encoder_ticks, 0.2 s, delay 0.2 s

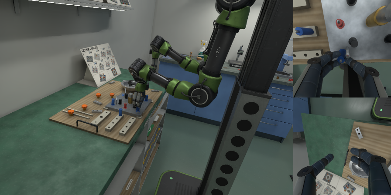R joints -3 -2 117 -58 -93 -117, 468 -338 204, 9 -33 -94, -24 91 -34, 42, tips 0 -30 145, 12 29 147, -12 29 147. L joints -16 -2 102 35 -95 101, 424 70 73, 1 8 -100, -17 -98 -8, 7, tips 0 13 144, 12 -12 146, -12 -9 146. Torso joints 774. Base. Camera 142 983 560, 23 -88 -41, -94 -31 12
2010,2023,3382,1387,991,715,42,0,-30,145,12,29,147,-12,29,147,1870,2022,3211,2452,967,3192,7,0,13,144,12,-12,146,-12,-9,146,774,0,0,2048

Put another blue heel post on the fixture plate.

2010,2023,3382,1387,991,715,42,0,-30,146,12,29,147,-12,29,147,1870,2022,3201,2452,975,3186,0,0,4,140,12,-1,141,-12,-2,143,774,0,0,2048
